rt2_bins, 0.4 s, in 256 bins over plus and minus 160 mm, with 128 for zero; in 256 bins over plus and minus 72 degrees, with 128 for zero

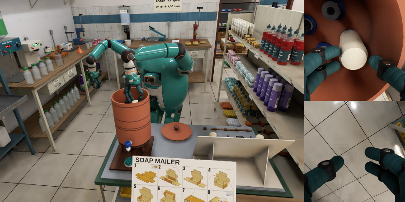R 307 -474 980, 0 0 -100, 2 100 0, 28, tips 0 -23 145, 12 22 146, -12 22 147. L 570 227 1169, 3 12 -99, -3 99 11, 39, tips 0 28 145, 12 -27 147, -12 -27 147. Base. Camera 1266 884 1666, -70 -54 -47, -60 80 -4

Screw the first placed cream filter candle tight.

0 128 128 128 128 128 128 198 128 128 128 128 128 128 128 128 128 128 129 123 123 121 205 176 128 128 128 128 128 128 128 128 128 128 128 128
